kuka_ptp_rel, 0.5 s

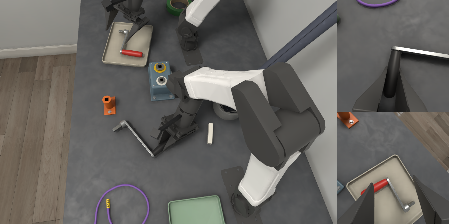R joints -20 -28 138 45 73 111, 329 -301 930, 46 15 -87, 73 -62 28, 75. L joints 72 20 118 57 118 -79, 253 92 836, 37 37 -85, 47 -87 -17, 21. Camera 289 248 1451, -12 -39 -91, -98 22 3

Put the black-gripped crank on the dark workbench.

L: PTP_REL {A1 0.15, A2 0.00, A3 0.32, A4 -0.35, A5 1.37, A6 0.10}
L: GRIP(42.2)
